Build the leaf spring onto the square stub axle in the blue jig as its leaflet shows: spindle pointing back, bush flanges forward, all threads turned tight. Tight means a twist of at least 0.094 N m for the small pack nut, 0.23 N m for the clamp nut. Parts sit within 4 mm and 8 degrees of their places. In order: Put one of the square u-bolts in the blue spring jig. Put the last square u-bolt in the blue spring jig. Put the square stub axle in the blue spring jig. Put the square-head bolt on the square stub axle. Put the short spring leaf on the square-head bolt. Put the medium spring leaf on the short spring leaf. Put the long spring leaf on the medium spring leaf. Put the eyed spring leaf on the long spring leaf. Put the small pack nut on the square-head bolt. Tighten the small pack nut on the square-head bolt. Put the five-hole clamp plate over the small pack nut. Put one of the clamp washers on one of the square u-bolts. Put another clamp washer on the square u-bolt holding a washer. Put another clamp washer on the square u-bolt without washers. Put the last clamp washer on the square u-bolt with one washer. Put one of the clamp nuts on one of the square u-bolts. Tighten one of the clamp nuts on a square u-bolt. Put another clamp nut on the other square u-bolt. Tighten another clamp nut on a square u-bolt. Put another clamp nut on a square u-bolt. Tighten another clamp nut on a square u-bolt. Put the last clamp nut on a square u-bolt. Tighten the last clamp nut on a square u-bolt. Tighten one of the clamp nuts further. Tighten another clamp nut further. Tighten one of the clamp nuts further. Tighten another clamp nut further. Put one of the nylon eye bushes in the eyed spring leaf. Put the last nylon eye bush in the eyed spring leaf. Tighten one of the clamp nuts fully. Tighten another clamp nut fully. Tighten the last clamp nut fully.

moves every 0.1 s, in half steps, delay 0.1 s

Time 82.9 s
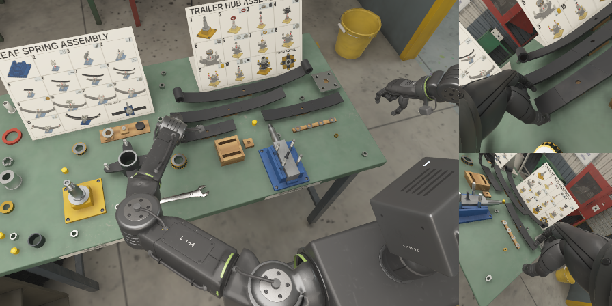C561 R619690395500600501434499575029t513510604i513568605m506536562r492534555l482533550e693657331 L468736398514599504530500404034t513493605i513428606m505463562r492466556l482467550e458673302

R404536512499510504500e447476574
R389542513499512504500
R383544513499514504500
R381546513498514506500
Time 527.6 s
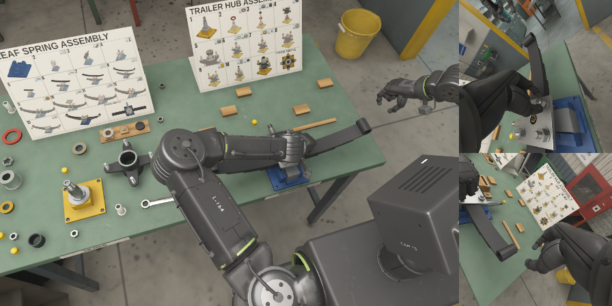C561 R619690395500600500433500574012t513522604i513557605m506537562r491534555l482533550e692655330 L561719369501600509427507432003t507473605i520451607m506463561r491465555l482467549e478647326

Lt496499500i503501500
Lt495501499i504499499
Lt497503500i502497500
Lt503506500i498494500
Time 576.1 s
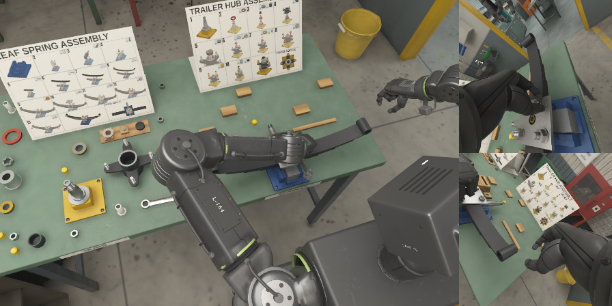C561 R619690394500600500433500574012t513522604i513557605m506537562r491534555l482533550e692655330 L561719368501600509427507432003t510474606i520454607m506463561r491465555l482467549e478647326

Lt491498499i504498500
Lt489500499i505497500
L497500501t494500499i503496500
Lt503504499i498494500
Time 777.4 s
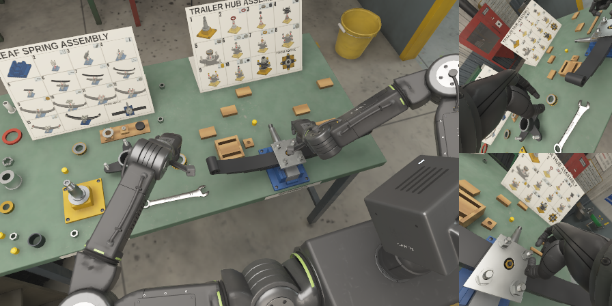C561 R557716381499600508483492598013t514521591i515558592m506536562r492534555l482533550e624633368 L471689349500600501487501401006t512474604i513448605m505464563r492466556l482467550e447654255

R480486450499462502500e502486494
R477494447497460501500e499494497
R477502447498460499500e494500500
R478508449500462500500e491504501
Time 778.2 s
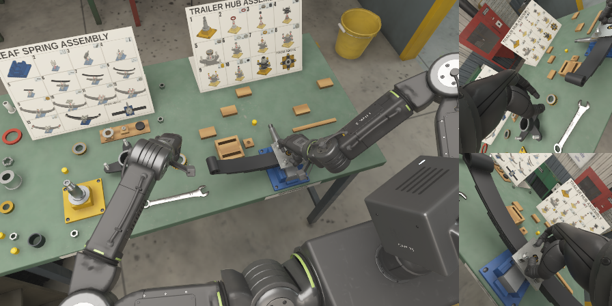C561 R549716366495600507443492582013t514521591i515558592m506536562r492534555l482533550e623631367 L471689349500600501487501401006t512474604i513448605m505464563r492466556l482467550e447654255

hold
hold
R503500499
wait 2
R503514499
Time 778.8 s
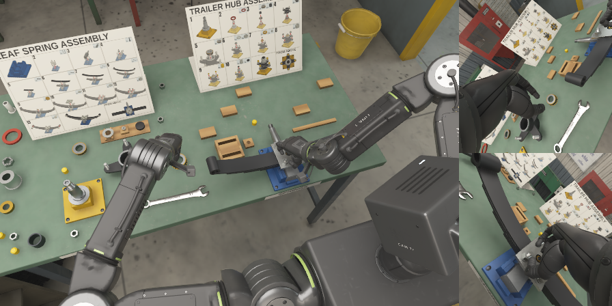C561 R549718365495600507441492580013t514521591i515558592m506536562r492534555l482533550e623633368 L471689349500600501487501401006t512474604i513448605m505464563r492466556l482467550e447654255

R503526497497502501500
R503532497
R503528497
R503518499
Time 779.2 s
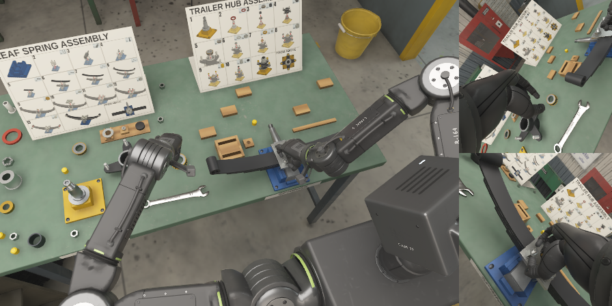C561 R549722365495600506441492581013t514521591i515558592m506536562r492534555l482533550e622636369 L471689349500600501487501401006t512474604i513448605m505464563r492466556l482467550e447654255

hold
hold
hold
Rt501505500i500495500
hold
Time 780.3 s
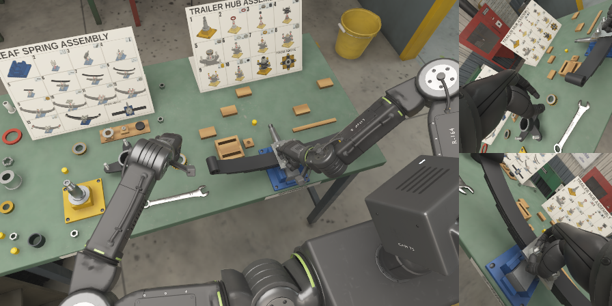C561 R549724365495600506441492581006t515526591i515554591m506536562r492534555l482533550e622638370 L471689349500600501487501401006t512474604i513448605m505464563r492466556l482467550e447654255

Rt502517490i504480489m500500497l501500498
Rt502517490i504481488r500500497
Rt502520488i503479486m500500497l501500498
Rt503522486i504478484m500500497r500500498
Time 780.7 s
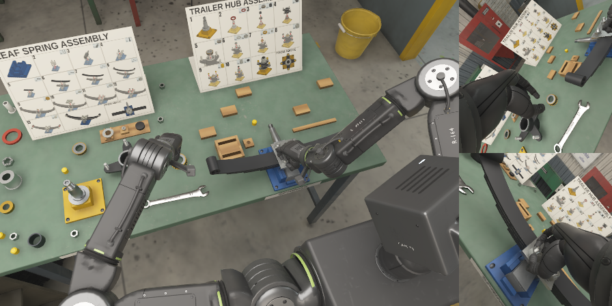C561 R549724365495600506441492581005t514527590i515552592m506536559r492534553l482533548e622638370 L471689349500600501487501401006t512474604i513448605m505464563r492466556l482467550e447654255

Rt504523484i505477482r500500498l500500498
Rm500500497r500500498l500500498
Rr500500498
Rt503520486i504478484m500500497r500500498l500501498
Rt504522484i505476482r500501498
Rm500501498
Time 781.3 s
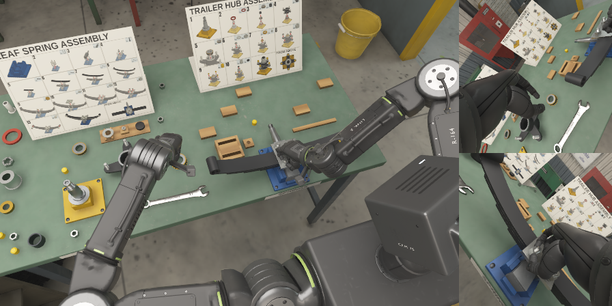C561 R549724365495600506441492581004t515527590i516552592m506536555r492533550l482533545e622638370 L471689349500600501487501401006t512474604i513448605m505464563r492466556l482467550e447654255

Rl500501499
Rr500501499
hold
hold
hold
hold
Rr499501499
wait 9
R503500497503512499500
R501500496503522499500e471500499
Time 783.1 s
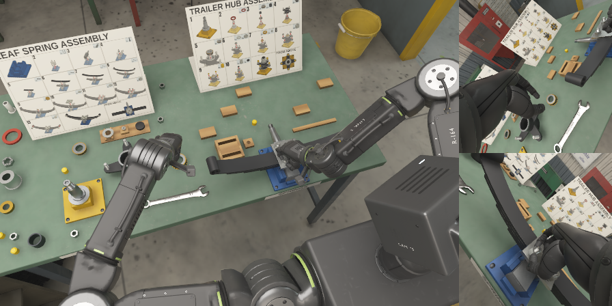C561 R549724365495600506442492581005t514527590i515552592m506537553r491536547l482535543e622638370 L471689349500600501487501401006t512474604i513448605m505464563r492466556l482467550e447654255

R501500496503530499500
R503500497500530500500
R503500497500532500500
R503500497500530500500
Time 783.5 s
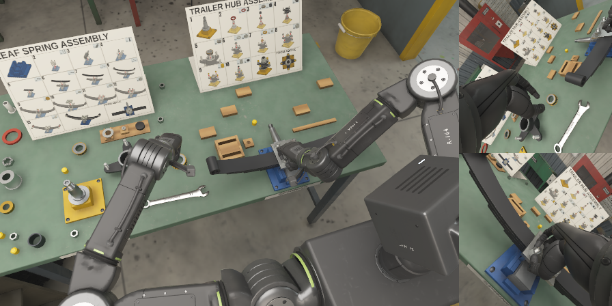C561 R549724365497600507454492588005t513527590i515552592m506537553r491536547l482535543e617638370 L471689349500600501487501401006t512474604i513448605m505464563r492466556l482467550e447654255

R504500499500522500500
hold
hold
Rt509523484
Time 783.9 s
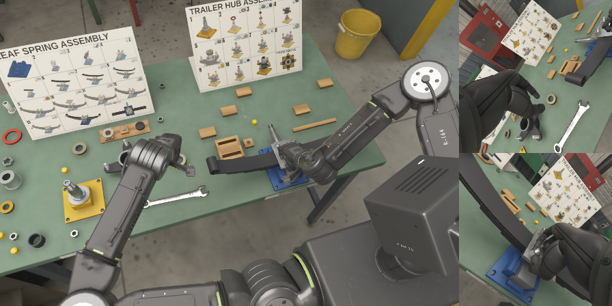C561 R549724365497600507465492594005t511527590i516552592m506537553r491536547l482535543e614640370 L471689349500600501487501401006t512474604i513448605m505464563r492466556l482467550e447654255

hold
R504500499500504500500
R506500500500514500500e486500498
R508500500502522501500e475492494
R508500500502520501500e475490492
hold
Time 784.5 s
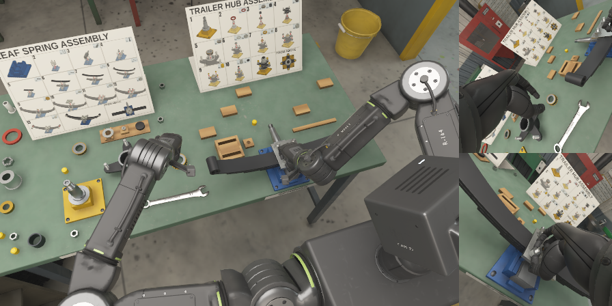C561 R549724365498600507470492595005t511527590i516552592m506537553r491536547l482535543e612639369 L471689349500600501487501401006t512474604i513448605m505464563r492466556l482467550e447654255

hold
hold
hold
R508500500500498500500t508519489i502481487
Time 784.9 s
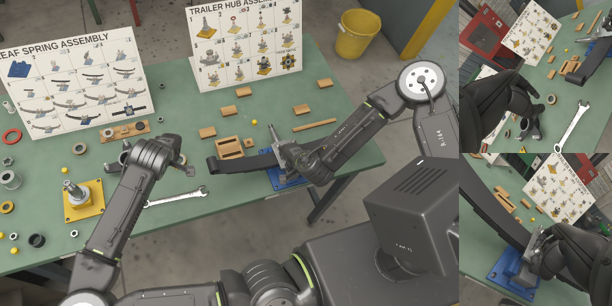C561 R549724365498600508474492596005t511527590i516552592m506537553r491536547l482535543e610638369 L471689349500600501487501401006t512474604i513448605m505464563r492466556l482467550e447654255

R510500501500492500500t503507497i500492497
R510500501498488499500t500499500i500501500
R508500500500486500500t499498500
R506500500500486500500t499498500i500502500
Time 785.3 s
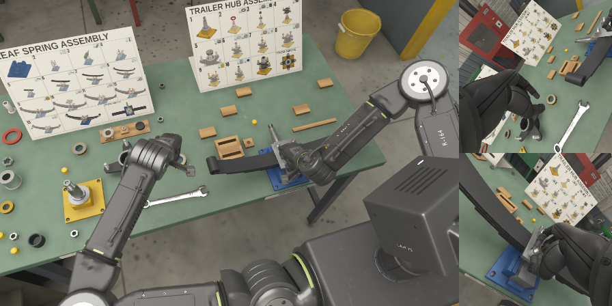C561 R549724365498600508470492595006t512527590i516553592m506537553r491536547l482535543e612638369 L471689349500600501487501401006t512474604i513448605m505464563r492466556l482467550e447654255

R504500499500488500500t499497500i500503500
Rt499494500i499505500m500500501r500499501l500500501
Rt501496500i499505499m500499505r501498503l500499503
Rt502497500i498502499m500498506r500499505
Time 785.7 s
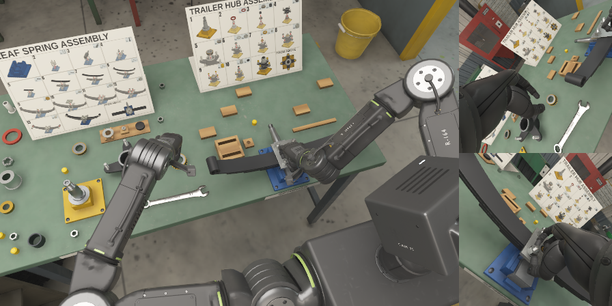C561 R550724365498600507463493593011t511523590i516556592m506537553r491536547l482535543e614638369 L471689349500600501487501401006t512474604i513448605m505464563r492466556l482467550e447654255

R503496499t503500500m500499506l501498503
R503488499i499499500m500500505r500500502l501499503
R503480499r500500502
R503474499l500499502
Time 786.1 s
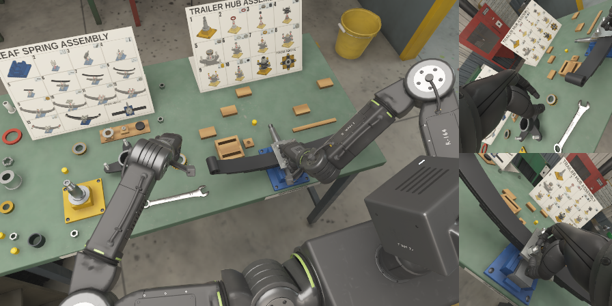C561 R550724365498600507463493593014t513521590i514559592m506536559r491534552l482533547e615637369 L471689349500600501487501401006t512474604i513448605m505464563r492466556l482467550e447654255

R503474499r500500502l500500502e506478494
R503480499r500500502e504480495
R503486499
hold
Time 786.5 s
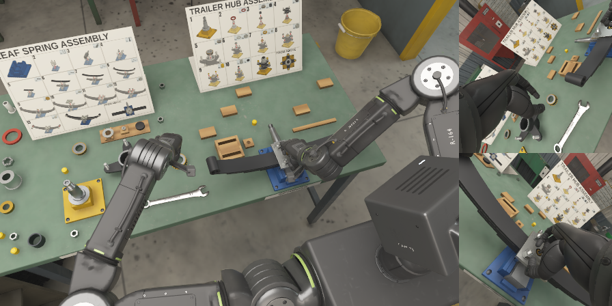C561 R550719365497600507463492593013t514521590i514558592m506536562r492534554l482533549e616634368 L471689349500600501487501401006t512474604i513448605m505464563r492466556l482467550e447654255

Rr500500501
hold
hold
R523490507500496500500
R545480516500492500500
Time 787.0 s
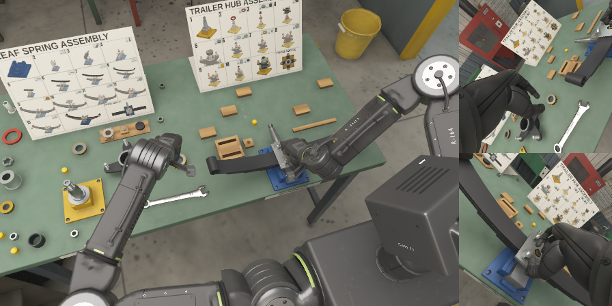C561 R550718365497600507463492593013t514521590i514558592m506536562r492534555l482533550e616633368 L471689349500600501487501401006t512474604i513448605m505464563r492466556l482467550e447654255

R574468530498488499500
R597460539496486499500
R610454545496484499500e679506471
R615450547496484499500e697536455
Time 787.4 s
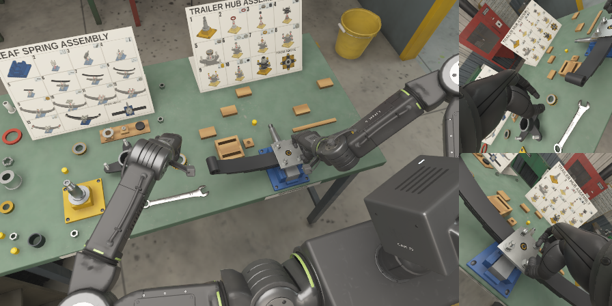C561 R561714370498600506457493590013t514521590i514558592m506536562r492534555l482533550e632630366 L471689349500600501487501401006t512474604i513448605m505464563r492466556l482467550e447654255

R617452549496484499500e696562438
R617452549496484499500e676576421
R617452549497482497500e652572410
R617450549499482497500e625558403
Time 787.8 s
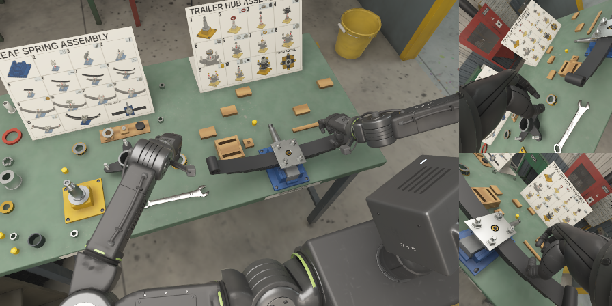C561 R581705378497600503448496586013t514521590i514558592m506536562r492534555l482533550e667638356 L472689349500600501487501401006t512474604i513448605m505464563r492466556l482467550e447654254

R617450549499482497500
R615452549497482497500
R610454545497484497500
R598458541497486497500
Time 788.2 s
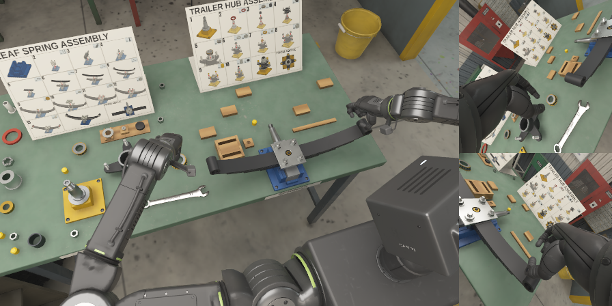C561 R599697386498600502440497580013t514521590i514558592m506536562r492534555l482533550e686648339 L472689349500600501487501401006t512474604i513448605m505464563r492466556l482467550e447654255

R580466533499488497500
R559474525499490497500
R536484513
hold
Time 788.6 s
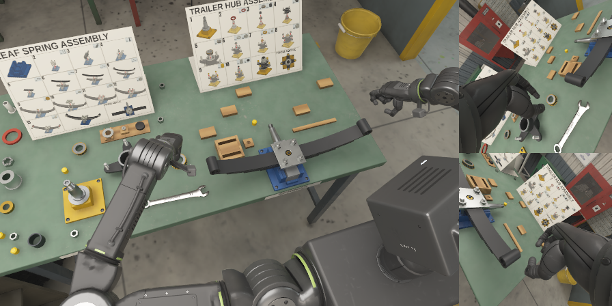C561 R617690394499600500433499574013t514521590i514558592m506536562r492534555l482533550e692654331 L472689349500600501487501401006t512474604i513448605m505464563r492466556l482467550e447654255

hold
hold
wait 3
R498500499
hold
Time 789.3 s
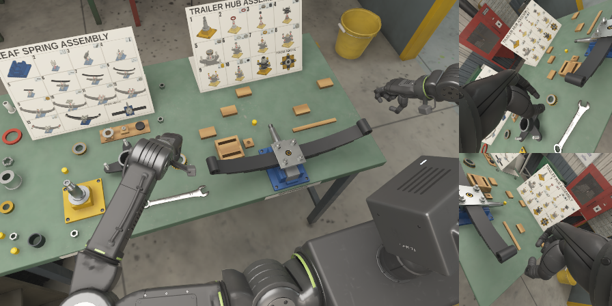C561 R619689394499600500432500574013t514521590i514558592m506536562r492534555l482533550e692655330 L472689349500600501487500401006t512474604i513448605m505464563r492466556l482467550e447654255

hold
hold
Li500499500
R501498496 Lt500504501i500494502m500500503
Lt500512502i500488502m499496518
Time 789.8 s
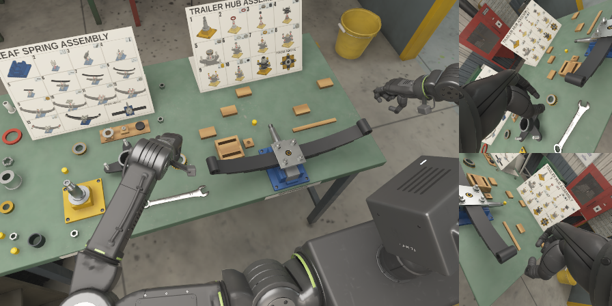C561 R618689395499600500432500574013t514521590i514558592m506536562r492534555l482533550e692654331 L472689349500600501487500401006t512474604i513448605m505464563r492466556l482467550e447654255

Lt500525501i504474501m498477536
Lt501529499i504474499m498455538
Lt501523498i505479498m500456525
Li504489498m502470508
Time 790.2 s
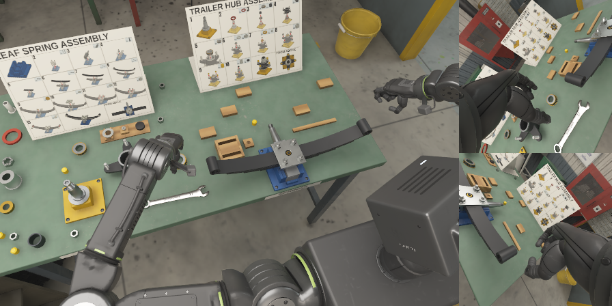C561 R618689394499600500432500574013t514521590i514558592m506536562r492534555l482533550e692654330 L472689349500600501487500401058t513499606i516421607m503435603r492466556l482467550e447654255

Lt500507499i503494499m502486500
Lt499505499m501491500
Li501497499
Lm500497500 B500503498
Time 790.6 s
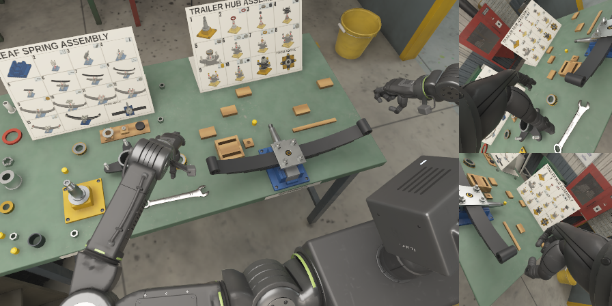C561 R618689394499600500432500574013t514521590i514558592m506536562r492534555l482533550e692654330 L472689349500600501487500401081t513509604i519413605m505413605r492466556l482467550e447654255

B499510493
B498518487
B497525482
B496533477
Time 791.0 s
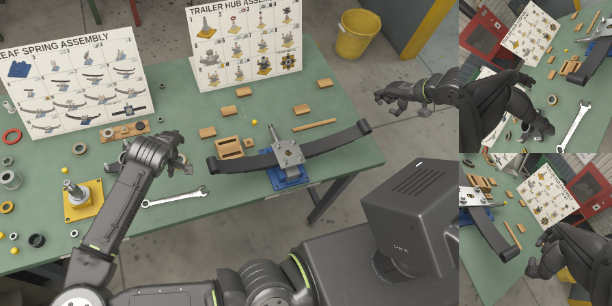C561 R618690391499600500435500576013t514521590i514558592m506536562r492534555l482533550e690654326 L470689350500600500484500401081t512511603i520411604m505410605r492466556l482467550e443654256

B495540472
B495546467
B495551463
B495556459
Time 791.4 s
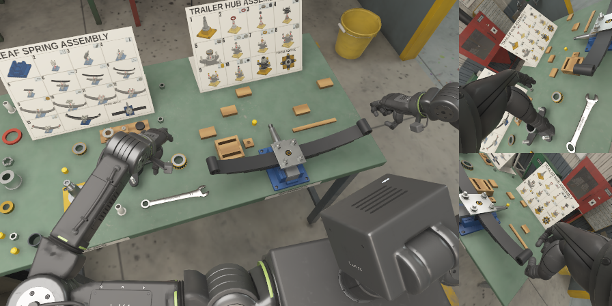C561 R612689380499600500442500581013t514521590i514558592m506536562r492534555l482533550e679654311 L461689352500600501475501403081t512511603i520411604m505410605r492466556l482467550e427654260

B494561456
B494564454
B494567452
B494569450
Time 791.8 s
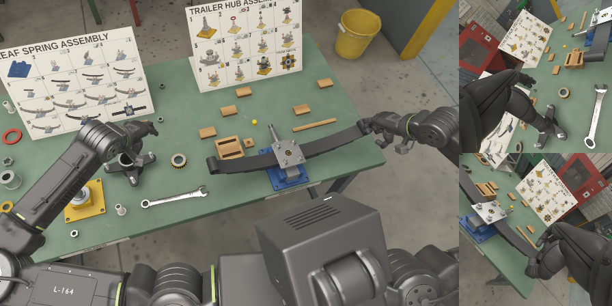C561 R602689365499600500453500588013t514521590i514558592m506536562r492534555l482533550e660654288 L448689358500600501463500407081t512511603i520411604m505410605r492466556l482467550e404654271

B494571449
B494571449
B494570450
B494568451
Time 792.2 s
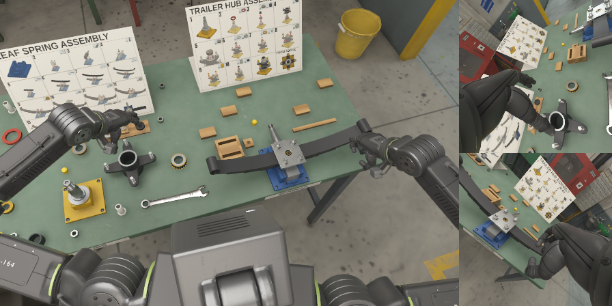C561 R588689350499600500467500594013t514521590i514558592m506536562r492534555l482533550e634654264 L435689366500600500449500414081t512511603i520411604m505410605r492466556l482467550e378654287

B494566452
B494563455
B494558458
B495554461
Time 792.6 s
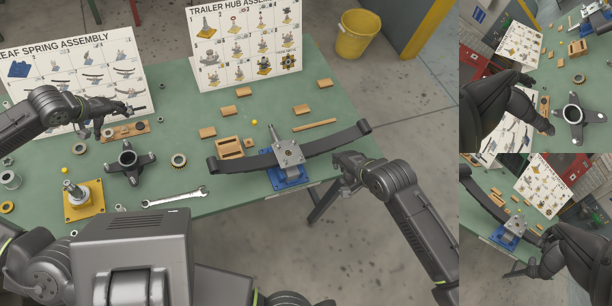C561 R573689337500600500481500598013t514521590i514558592m506536562r492534555l482533550e607654246 L424689375500600500437500422081t512511603i520411604m505410605r492466556l482467550e357654305

B495549465
B495543469
B496536474
R503500497 B497529479
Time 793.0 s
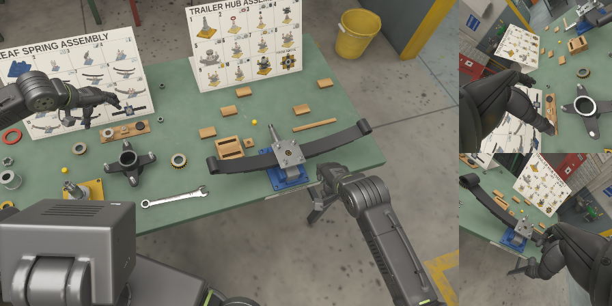C561 R562689330500600500491500600013t514521590i514558592m506536562r492534555l482533550e584654235 L417689383500600500430501429081t512511603i520411604m505410605r492466556l482467550e342654321

B497521484
B498514490
B499506495
hold
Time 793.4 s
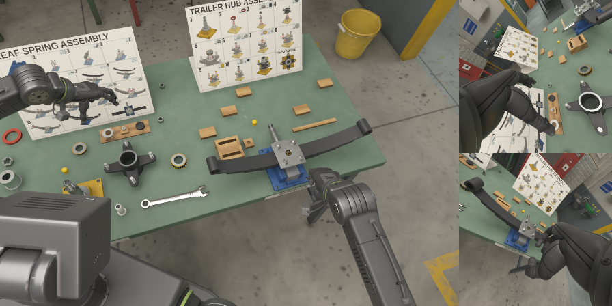C561 R557689327500600500495500600013t514521590i514558592m506536562r492534555l482533550e574654231 L415689386500600500427501432081t512511603i520411604m505410605r492466556l482467550e336654329

hold
hold
hold
hold
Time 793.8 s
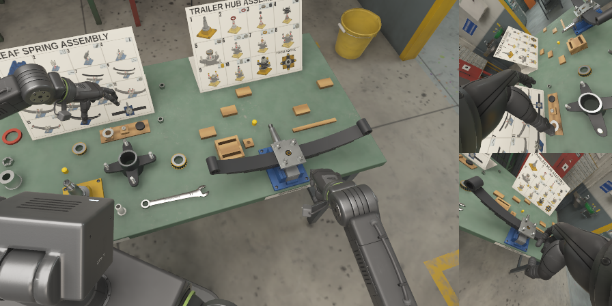C561 R558690327499600500495500600013t514521590i514558592m506536562r492534555l482533550e573654230 L416689385500600500427500432081t512511603i520411604m505410605r492466556l482467550e336654329

hold
hold
hold
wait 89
Le499508504
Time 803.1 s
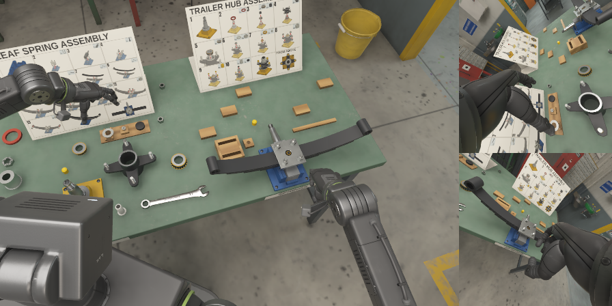C561 R558689327499600500495500600013t514521590i514558592m506536562r492534555l482533550e573654230 L416689386500600500427500432081t512511603i520411604m505410605r492466556l482467550e336654329

hold
Re501500503 Le501516504
hold
Re501500503 Le501516504
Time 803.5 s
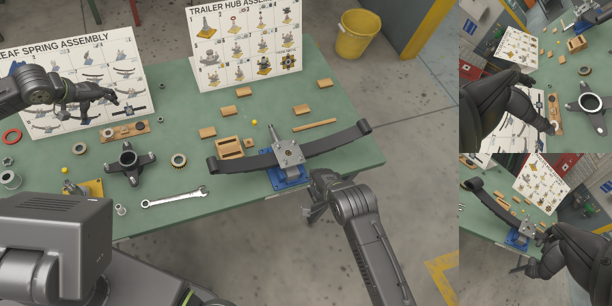C561 R558689327499600500495500600013t514521590i514558592m506536562r492534555l482533550e573654230 L416689386500600501427500432081t512511603i520411604m505410605r492466556l482467550e336655329

hold
hold
Le499504504
hold
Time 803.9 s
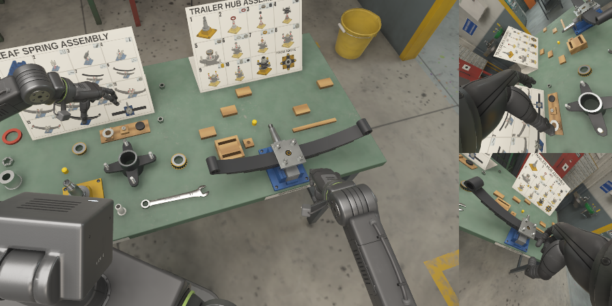C561 R557689327499600500495500600013t514521590i514558592m506536562r492534555l482533550e573654230 L416689386500600501427500432081t512511603i520411604m505410605r492466556l482467550e337657329

L501500498
Lt500497501i500501501e500506500
L488500498500492494500t500489501i500509501m500506500
L467502498500480485500t500484501i500515501m500512500
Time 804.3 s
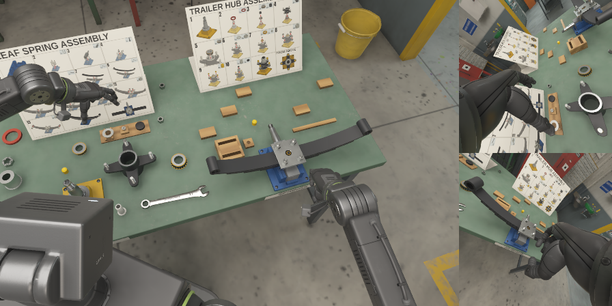C561 R558689327499600500495500600013t514521590i514558592m506536562r492534555l482533550e573654230 L416689386500600501427500432081t512510603i520411604m505410605r492466556l482467550e337658330

L448502498500470479500i500512500m500512500e467506439
L438504497501466475500t500489500i500510500m500512500
L435504499502464473500t500488500i500511500m500512500
L436506497500462473500t500493500i500511500m500512500
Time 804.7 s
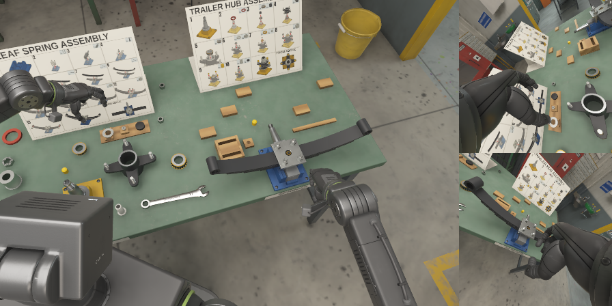C561 R558689327499600500495500600013t514521590i514558592m506536562r492534555l482533550e573654230 L409690386511599502438508422058t512495604i520426605m505423605r492466556l482467550e332659321

L435506499500462475500t500494500i500504500m500505500
Re497500501 L438506497500462475500t500497500i500503500m500505500e485412422
L438506497501462475500t500497500m500501500r500500499
L436504497502460473500t501495499i500504499m500503499r500500498l500500498
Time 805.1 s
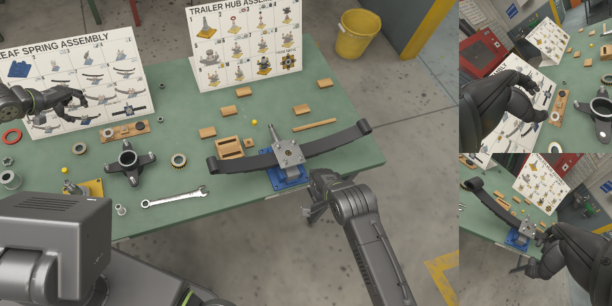C561 R557689327499600500495500600013t514521590i514558592m506536562r492534555l482533550e573654230 L398691386526596506459516410040t512486605i520435606m505433605r492466556l482467550e327660307

L434502496502460473500t500499500i500501500m500501500r499500500l500500501
L436504497500460473500t500501500m500502500r500500501l500500501
L436508497500462473500r500500501l500500501
L436508497500462473500
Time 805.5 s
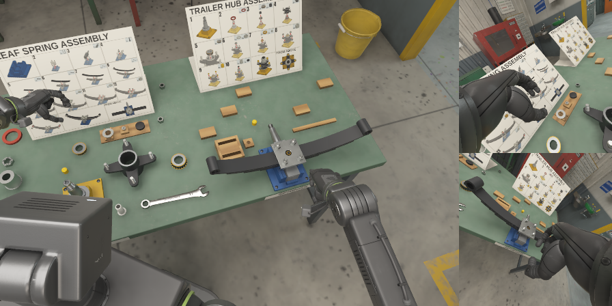C561 R558689327499600500495500600013t514521590i514558592m506536562r492534555l482533550e573654230 L387691386539591514485521404035t513484604i520437605m505436605r491466555l482467550e326646296

L438506497502462473500
L439506495501462475500
L439506495500462475500
L439506495500462475500
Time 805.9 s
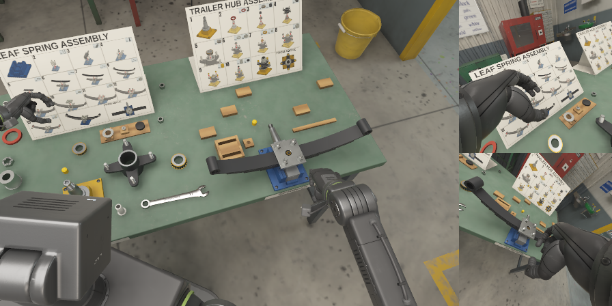C561 R557689327499600500495500600013t514521590i514558592m506536562r492534555l482533550e573654231 L377693386549584525511522403036t513485604i520437605m505437605r492466556l482467550e326645287

L438506497500462475500
L438506497501462475500
L438506497501462475500
L440506496502462473500
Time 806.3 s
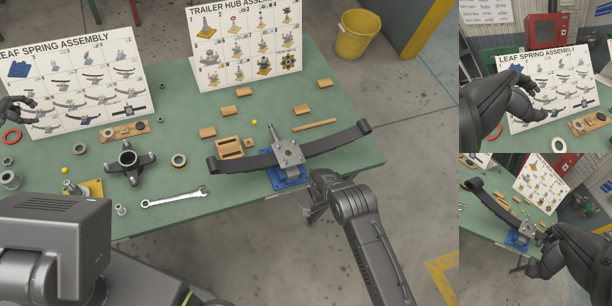C561 R557689327499600500495500600013t514521590i514558592m506536562r492534555l482533550e573654231 L366694387554575537537518409036t513485604i520437605m505437605r492466556l482467550e325651280

L440506496502462473500
L442508497500462473500
L442508498500462475500
L441510500500462475500
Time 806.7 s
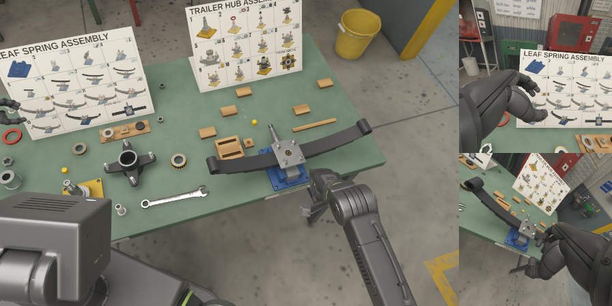C561 R557689327499600500495500600013t514521590i514558592m506536562r492534555l482533550e573654231 L356695387556566550559511420036t513485604i520437605m505437605r492466556l482467550e326659274

L430514503500466479500
L415520509501476484500
L399528521500486492500e496492513
L390540530e490470537
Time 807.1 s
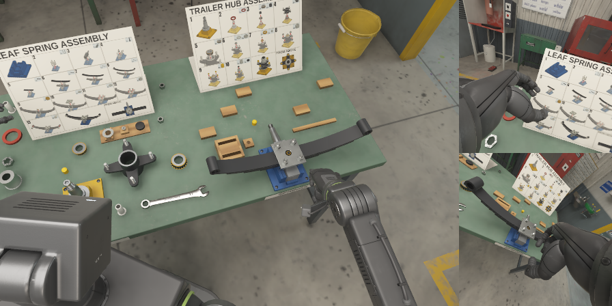C561 R557689327499600500495500600013t514521590i514558592m506536562r492534555l482533550e573654231 L343697388553558561575501434036t513485604i520437605m505437605r492466556l482467550e326665272

L394552544500496500500e490460570
L402564557e490452598
L416574568e496454625
L428582576e507472645
